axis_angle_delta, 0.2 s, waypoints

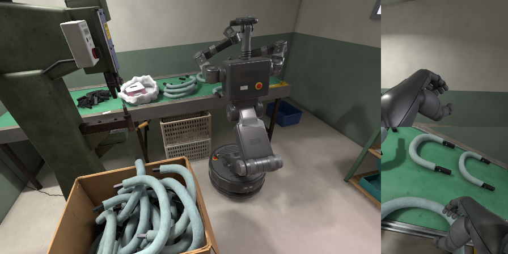R 481 -97 853, -22 24 -94, 95 -18 -27, 58, tips 15 10 124, 21 84 126, 4 83 125, -12 84 122, -28 86 109. L 549 -81 1234, 81 -40 -43, -58 -41 -70, 31, tips 15 -24 124, 21 -70 126, 4 -70 126, -12 -70 122, -27 -73 109. Base. Camera -1124 541 1494, 82 -10 -57, -17 -98 -7

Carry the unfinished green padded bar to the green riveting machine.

right position: 3.1 2.8 -1.5; rotation: -0.52 -0.60 0.61 11.8; gripper: 5.8; thumb: 0.0 0.0 0.0; index: 0.0 0.0 0.0; middle: 0.0 0.0 0.0; ring: 0.0 0.0 0.0; little: 0.0 0.0 0.0
left position: -0.7 3.9 3.7; rotation: -0.85 -0.31 0.42 15.3; gripper: 3.1; thumb: 0.0 0.0 0.0; index: 0.0 0.0 0.0; ring: 0.0 0.0 0.0; little: 0.0 0.0 0.0
base: 0.0 0.0 0.0
